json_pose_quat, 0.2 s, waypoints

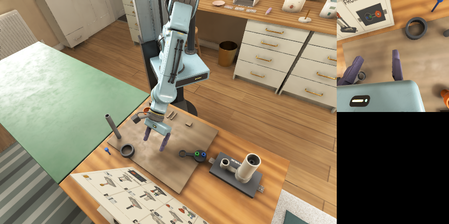R 587 -281 93, 40 -57 -72, -82 -57 -1, 72. Camera 978 -269 701, -62 14 -77, 31 95 -8
{"arm": {"position": [0.587, -0.281, 0.093], "rotation": [0.169, 0.821, -0.432, 0.333], "gripper": 0.072}}

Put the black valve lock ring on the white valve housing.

{"arm": {"position": [0.559, -0.313, 0.079], "rotation": [0.222, 0.760, -0.507, 0.340]}}
